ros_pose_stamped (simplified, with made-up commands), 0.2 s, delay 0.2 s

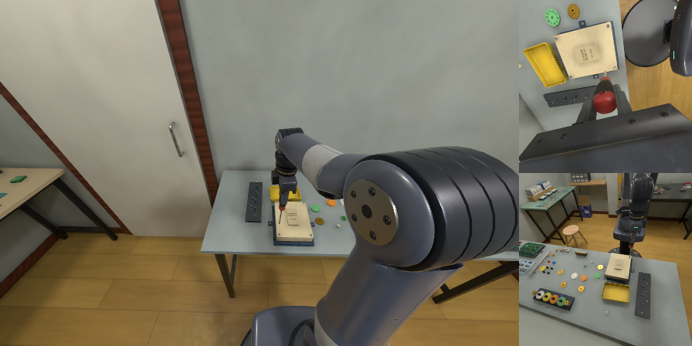R 444 77 1046, 1 0 -100, -100 -9 -1, 31. Base. Camera 26 155 1504, 77 1 -64, 2 -100 0
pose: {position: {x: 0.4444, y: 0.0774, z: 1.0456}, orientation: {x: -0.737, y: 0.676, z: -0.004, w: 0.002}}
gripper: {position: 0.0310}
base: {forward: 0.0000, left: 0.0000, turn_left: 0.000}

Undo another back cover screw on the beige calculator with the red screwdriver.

pose: {position: {x: 0.4168, y: 0.0771, z: 1.0437}, orientation: {x: -0.392, y: 0.920, z: -0.001, w: 0.003}}
gripper: {position: 0.0218}
